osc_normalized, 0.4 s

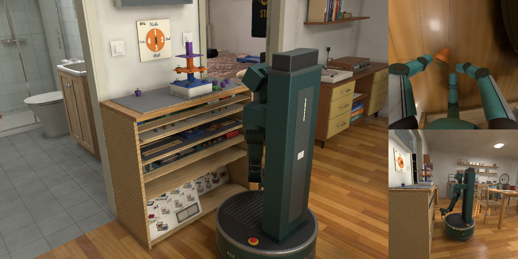R 252 -335 75, -15 17 -97, 46 88 9, 40, tips 0 -55 153, 13 7 153, -13 7 153. Base. Camera -844 1152 1307, 72 -59 -37, -65 -76 -4

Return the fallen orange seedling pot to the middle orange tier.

[-0.009, -0.003, -0.204, 0.000, 0.000, 0.000, 0.46, 0.000, 0.000, 0.000, 0.000, 0.000, 0.000, 0.000, 0.000, 0.000, 0.000, 0.000, 0.000]
